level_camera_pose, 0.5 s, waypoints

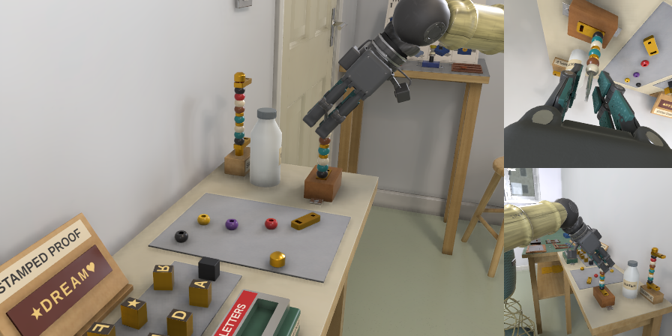R 129 257 905, -61 78 17, -28 -1 -96, 30. Camera 399, 1 36 93, 100 -2 0
R532564476439578517472499404030

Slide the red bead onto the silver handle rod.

R543564468
